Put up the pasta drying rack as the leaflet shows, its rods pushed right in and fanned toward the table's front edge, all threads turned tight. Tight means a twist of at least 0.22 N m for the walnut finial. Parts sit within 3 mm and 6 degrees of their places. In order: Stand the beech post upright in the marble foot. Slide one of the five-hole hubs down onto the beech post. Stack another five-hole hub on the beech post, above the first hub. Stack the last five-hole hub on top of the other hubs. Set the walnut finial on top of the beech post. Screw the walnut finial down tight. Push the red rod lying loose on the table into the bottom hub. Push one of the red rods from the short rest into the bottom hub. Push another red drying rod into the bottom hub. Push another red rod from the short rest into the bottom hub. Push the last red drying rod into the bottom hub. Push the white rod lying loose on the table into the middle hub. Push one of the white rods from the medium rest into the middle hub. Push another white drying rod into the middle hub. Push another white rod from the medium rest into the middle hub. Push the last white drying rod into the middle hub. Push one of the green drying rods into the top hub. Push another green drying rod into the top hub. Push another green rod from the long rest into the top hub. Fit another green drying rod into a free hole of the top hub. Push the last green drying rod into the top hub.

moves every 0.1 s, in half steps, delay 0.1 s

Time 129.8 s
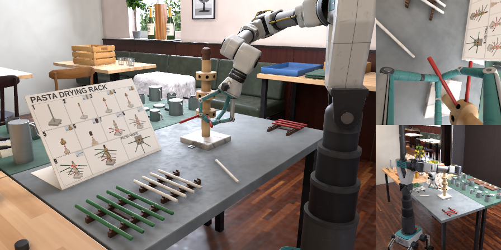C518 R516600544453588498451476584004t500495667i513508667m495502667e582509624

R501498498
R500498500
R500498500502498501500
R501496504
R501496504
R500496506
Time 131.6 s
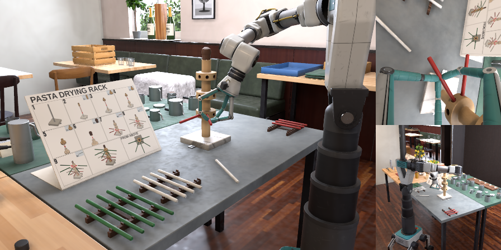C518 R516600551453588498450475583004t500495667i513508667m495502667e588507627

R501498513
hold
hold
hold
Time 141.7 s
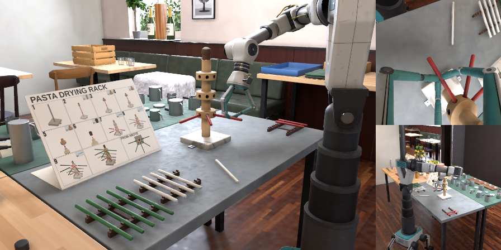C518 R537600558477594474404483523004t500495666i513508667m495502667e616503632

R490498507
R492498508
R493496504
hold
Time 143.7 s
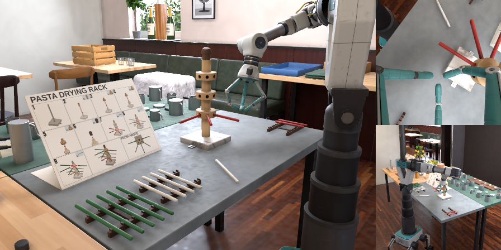C518 R552597574480595477429502571025t500481667i516510667m484509668e638499631

R607536586484618469500e624484458
R607536586486620469500e615484453
R608534588486620469500e610482449
R609536586487620472500
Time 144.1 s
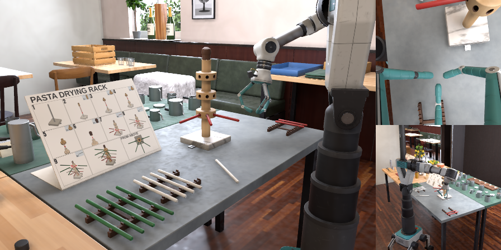C518 R570603588483597481490518598025t500481667i516510667m484509668e658496624

R609536586489620472500
R609536586490622475500e578480449
R608536588490622475500e567486452
R609536586492622477500e560486455
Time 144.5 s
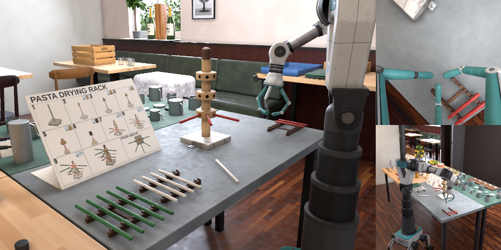C518 R587610603486598485557521580025t500481667i516510667m484509668e672493616

R607536586492620477500e548488461
R604534583493616479500e538490467
R595532576495606482500e530494473
R581526566498592485500e522500479
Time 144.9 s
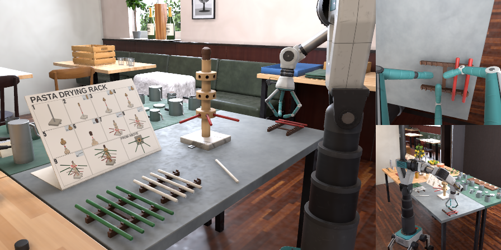C518 R605616618489599488596514525025t500481667i516510667m484509668e681490609

R563520551499574487500
R546514538500554492500
R529508523500536494500
R517504513501520496500
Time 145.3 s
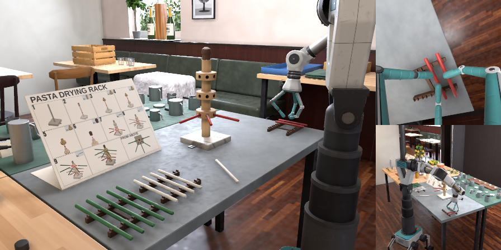C518 R616620627491599491598507484025t500481667i516510667m484509668e685490606

hold
hold
hold
R499498498500500500500
hold
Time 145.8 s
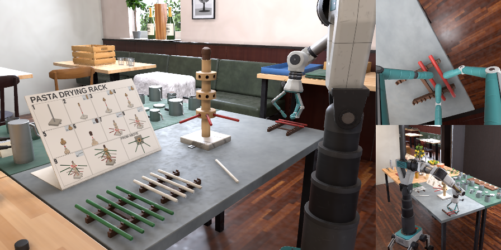C518 R617620628492599491597506478025t500481667i516510667m484509668e685489606

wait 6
R499504498
R499512498
R499522498
R499528498t500502500i498499500m503499500
R499526498t500505500i496498500m505498500
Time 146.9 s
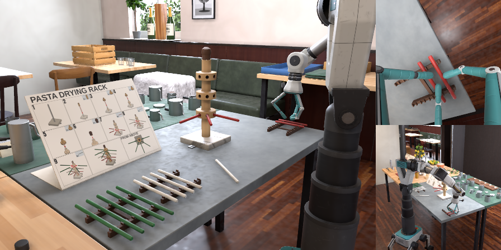C518 R617622628492599491597506478025t500481667i516510667m484509668e684490607

R498520499i496498500m505497500
Rt500505500i496497500m504497500
Rt500505500i496497500m504497500
Rt500505500i500499500m505498500
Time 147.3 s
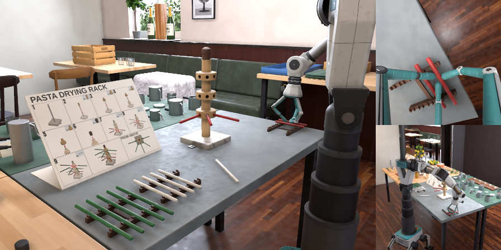C518 R617626628492599491597506478014t500486667i512507667m489506668e682491609

Rt500505500i501500500m505498500
Rt500505500m505498499
Rt500505500m505498499
Rt500505500m505498500
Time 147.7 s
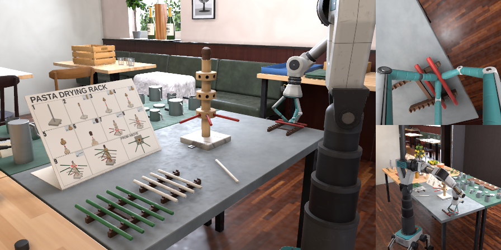C518 R617626628492599491597506478007t500492668i514508668m493503668e682491609

Rt500501499i497499499m502499499
R501500498t500504496i493497496m505498496
R501500498500502500500t500506494i490494494m508496493
Rt500506496i491495495m508496495
R499486496t500504498i493496497m506497497
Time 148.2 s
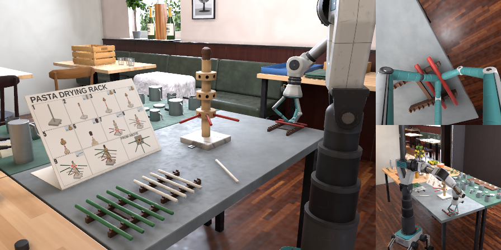C518 R617626628492599491597506478004t500495666i513507667m495502667e682491609

R497472495500502500500e514502487
R489452489498512499500
R474440480497524497500
R454442464493546494500
